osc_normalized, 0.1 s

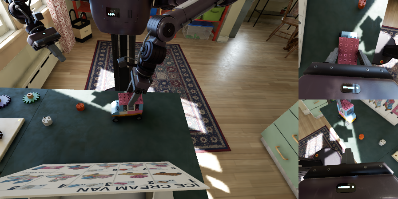R 332 -240 157, 35 62 -71, 87 -50 0, 0. L 497 57 104, 6 -34 -94, -99 -12 -1, 63. Base. Camera 942 61 553, -69 12 -72, 6 99 10

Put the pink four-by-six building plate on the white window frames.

[0.000, 0.000, 0.000, 0.000, 0.000, 0.000, 1.00, 0.000, 0.001, 0.007, 0.000, 0.000, 0.000, -0.41, 0.000, 0.000, 0.000]
